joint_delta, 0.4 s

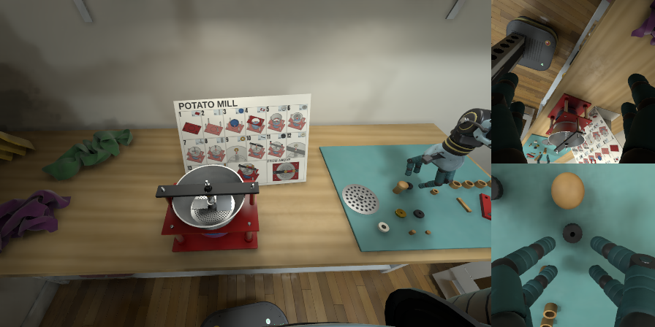R joints 87 77 -105 52 -78 76 146, 410 -651 900, 0 1 -100, 99 13 0, 36, tips 19 -26 131, 19 26 131, -19 27 131, -19 -27 131. L joints 93 116 -59 113 -63 115 28, 248 471 1162, 8 -22 -97, 93 36 0, 112, tips 19 66 131, 19 -66 131, -19 -66 131, -19 66 131. Torso joints 717. Base. Camera 129 -14 1414, 64 -11 -76, -16 -99 0

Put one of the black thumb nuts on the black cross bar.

R495499498500498489502499i500500500m500500500r500500500 L500500500500500501500500 B500500500
